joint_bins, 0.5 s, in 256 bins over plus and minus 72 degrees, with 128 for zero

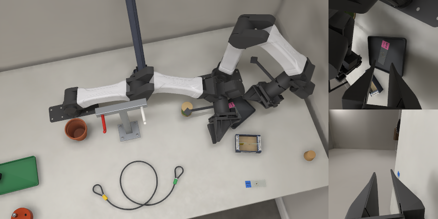R joints 79 74 35 32 172 -55, 332 203 95, 99 -10 -10, -13 -25 -96, 30. L joints -53 3 123 80 61 -46, 184 373 72, 15 -60 -78, -18 76 -62, 30. Camera 651 -49 1303, -36 7 -93, 22 98 -1

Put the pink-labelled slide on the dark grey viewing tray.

128 128 128 128 128 128 102 126 118 127 129 130 133 102
